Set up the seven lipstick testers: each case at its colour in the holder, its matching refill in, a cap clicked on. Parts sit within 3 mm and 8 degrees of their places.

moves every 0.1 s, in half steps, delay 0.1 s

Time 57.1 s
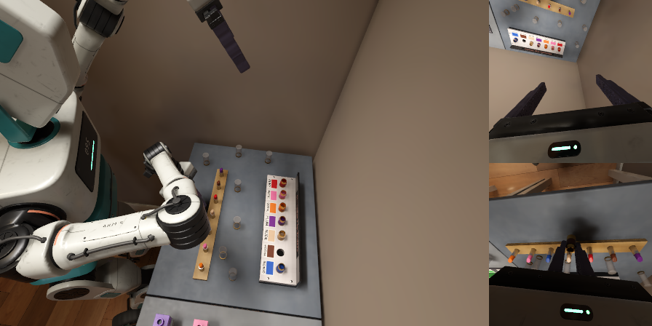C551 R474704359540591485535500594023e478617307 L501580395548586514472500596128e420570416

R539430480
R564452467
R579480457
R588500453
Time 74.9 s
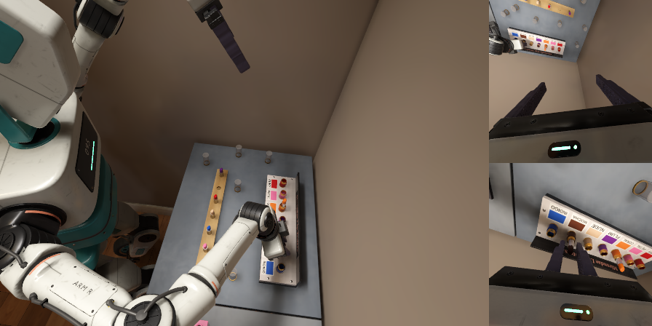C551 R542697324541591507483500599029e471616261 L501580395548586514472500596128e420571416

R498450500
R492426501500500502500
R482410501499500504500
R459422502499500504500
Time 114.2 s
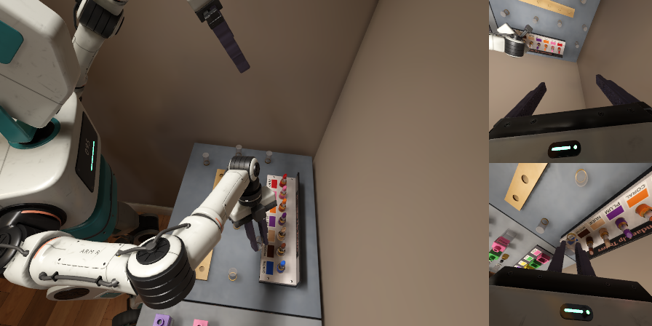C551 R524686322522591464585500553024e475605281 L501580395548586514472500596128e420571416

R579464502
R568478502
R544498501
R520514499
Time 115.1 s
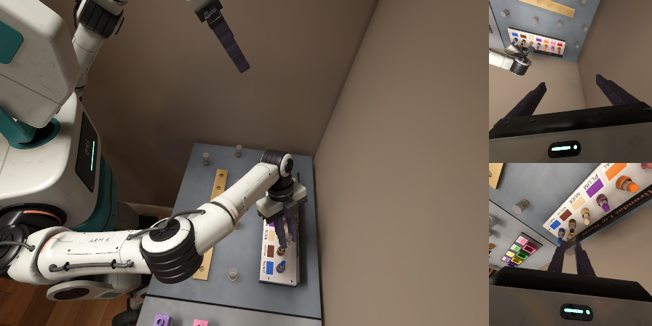C551 R541681322523591464585500553024e477608290 L501580395548586514472500596128e420571416

R498524502
R498538502e503510505
R500544500
R500538500
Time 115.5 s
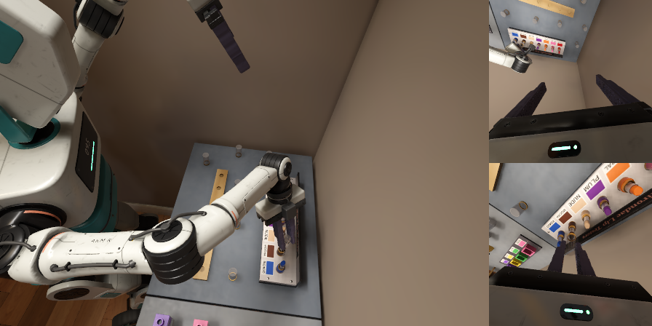C551 R541686322523591464585500553024e477610290 L501580395548586514472500596128e420571416

R500530500
R500528500
R500528500
R500526500
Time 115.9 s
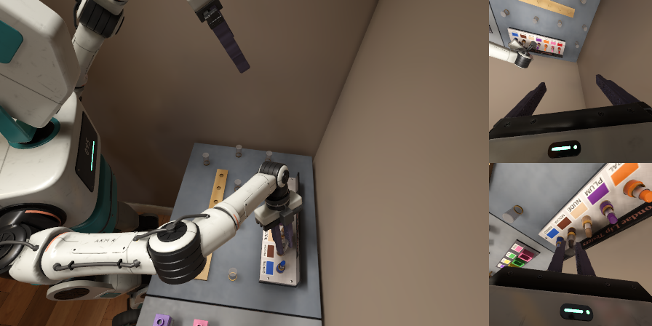C551 R541693322523591464585500553024e478613291 L501580395548586514472500596128e420571416

R500528500
R500532500
R500532498
R500524498
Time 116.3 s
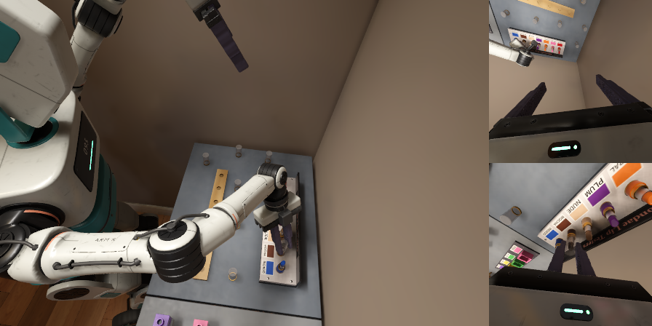C551 R541695322523590463585499553025e479614292 L500579395549586514472501596128e420570416

R500514498
R500502498
R500494498
R500492500
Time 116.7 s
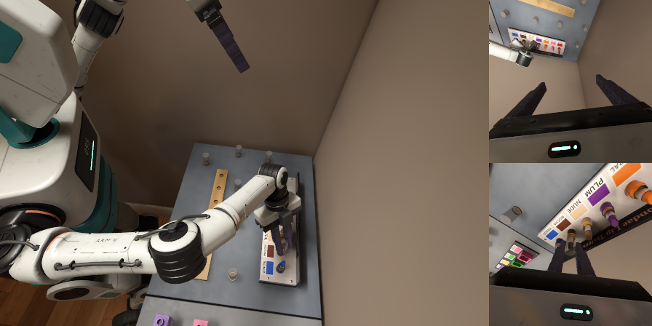C551 R541695322523590464585500553024e478614291 L501580395548586514472500596128e420571416

hold
hold
hold
R500504500
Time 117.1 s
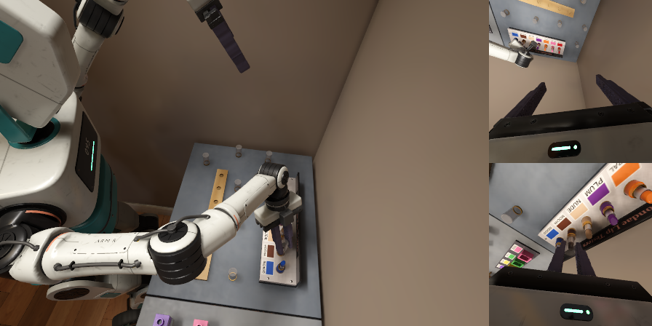C551 R541694322523591464585500553024e478613291 L501580395548586514472500596128e420571416

R500508500500500500514
hold
R500502500
hold
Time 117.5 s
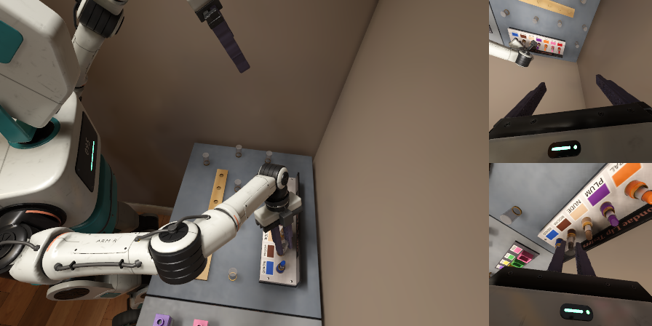C551 R541695322523591464585500553029e478614291 L501580395548586514472500596128e420571416

hold
hold
R500496500
R500478500500496500500
R500454500500492500500
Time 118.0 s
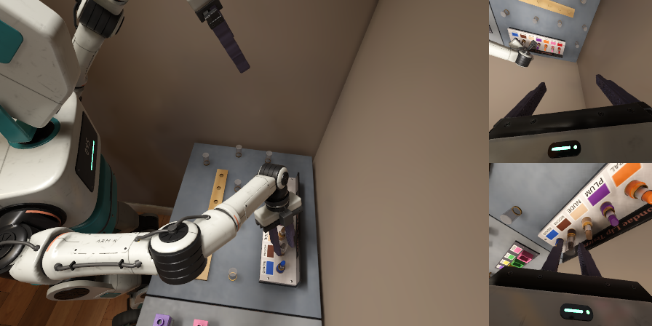C551 R541694322523591464584500554038e478614291 L501580395548587514472500596128e420571416

R498430500500488500500
R494416497500486500500
R479428491500484500500
R460454482500484502500
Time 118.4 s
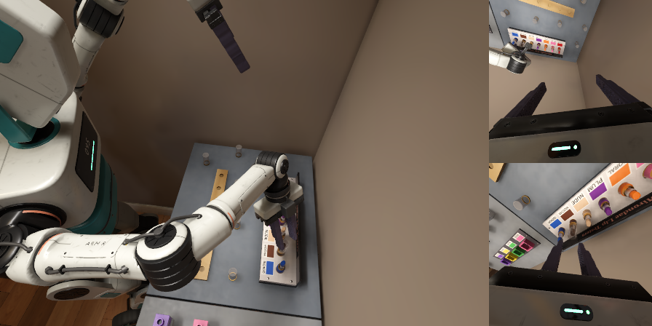C551 R540678322526591467579499561038e476606287 L501580395548587514472500596128e420571416

R443498473500484502500e479478436
R432536468500484500500e480492432
R426554467500484500500
R424554468500484502500
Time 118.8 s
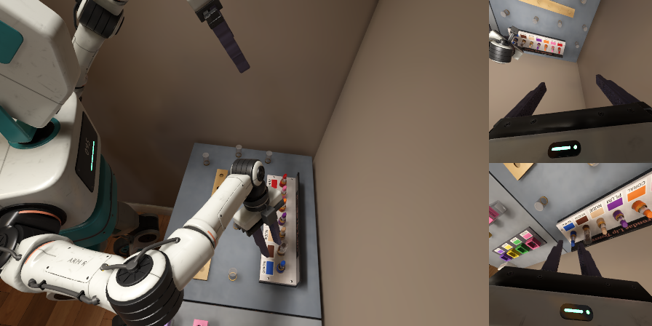C551 R527680316531590470570499571038e472601273 L501580395548587513472501596128e420571416

R424554466500486502500
R426554469500486502500
R433550472500486502500
R445544478500488502500
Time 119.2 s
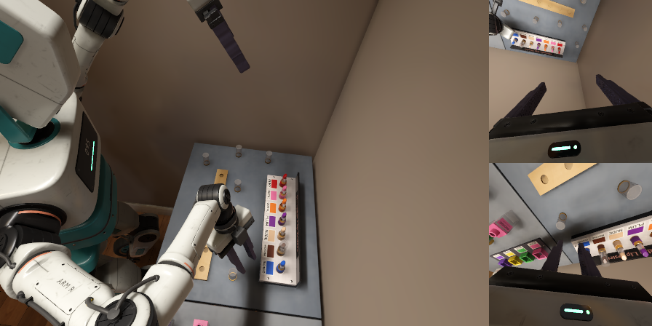C551 R510692309534591474561500579038e467605260 L501580395548587514472500596128e420571416

R464536484e494526473
R483526491500498502500e500528486
R494514497
hold
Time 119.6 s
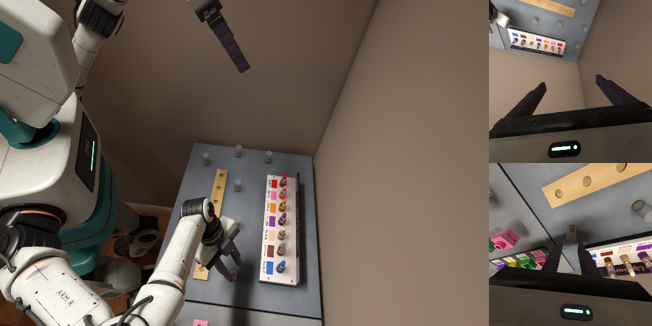C551 R504699306534591476558500582038e466610254 L501580395548586514472500596128e420571416

hold
R502520500
R502542500
R500544498
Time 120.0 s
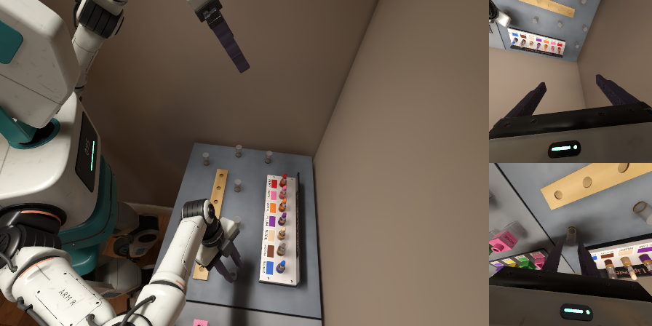C551 R504702306534591476558500582038e466611254 L500580395548586514472500596128e420571416

R500534500
R500520500
hold
hold
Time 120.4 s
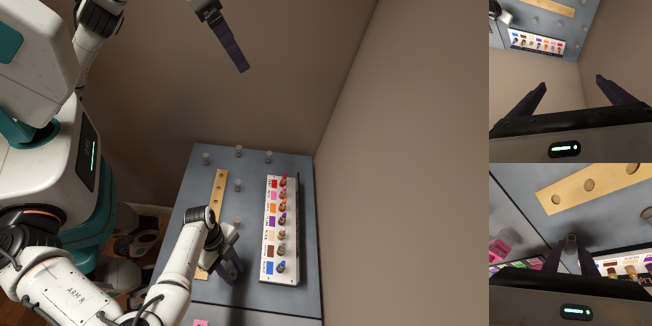C551 R504708306534591476558500582038e468615255 L501580395548586514472500596128e420571416

R500498500500500500462
hold
hold
hold
hold
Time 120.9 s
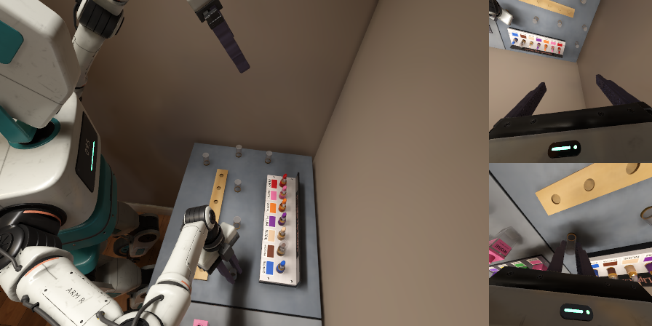C551 R504708306534591476558500582025e468615255 L501580395548586514472500596128e420571416

hold
R500498500
R504486501500496500500
R514468502500492500500
R536448505500486500500
R560434507500480500500
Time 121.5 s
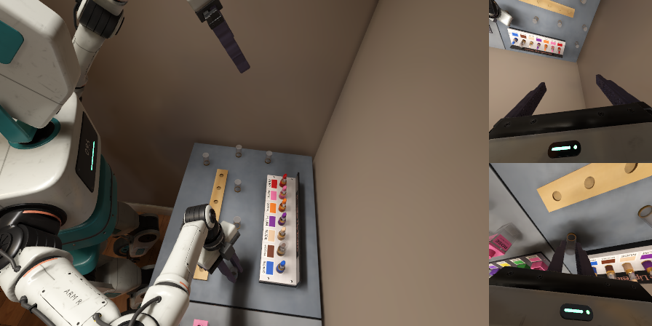C551 R505704306535591477555500583024e467613254 L501580395548586514472500596128e420571416

R573430509500476500500
R579432510500476498500e493474503
R583434511500476498500
R585438511500474498500
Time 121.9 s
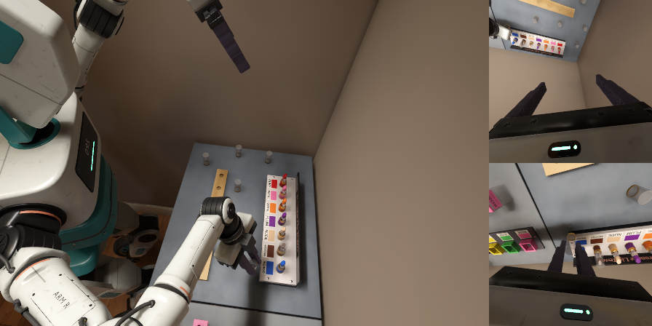C551 R520690308538591483541500591024e465608253 L501580395548586514472500596128e420571416

R581452510500476498500
R572468507498480498500
R548492505498488498500
R522514503500494500500
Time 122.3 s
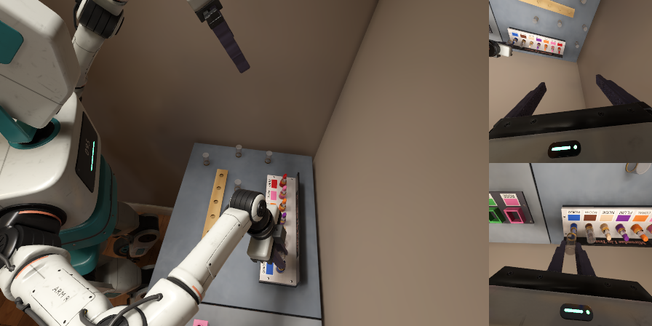C551 R538679310541591490525500597024e466607257 L501580395548586514472500596128e420571416

R506514501
hold
hold
hold
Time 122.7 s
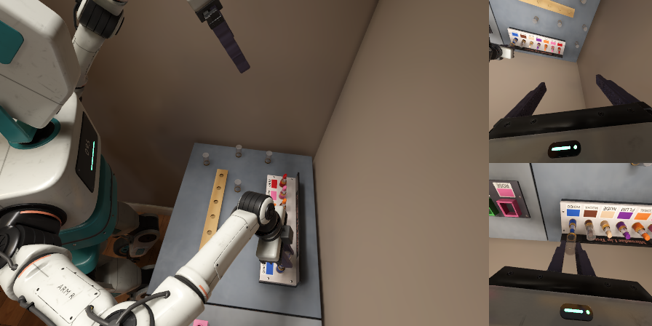C551 R540681310541591491522500598024e467608258 L501580395548586514472500596128e420571416

R502512500
R502524500
R502536500
R500544500
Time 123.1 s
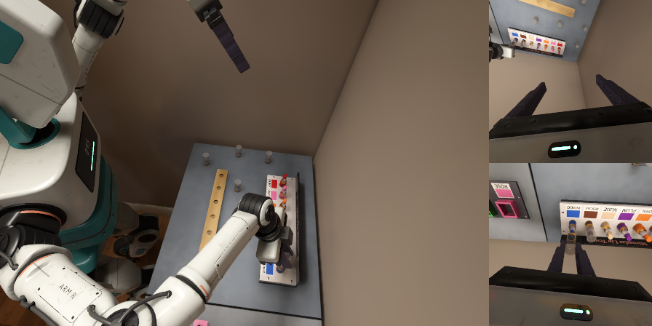C551 R541683310541591491522500598024e468609258 L501580395548586514472500596128e420571416

R500540500
R500530500
R500528500
R500528500e503504505
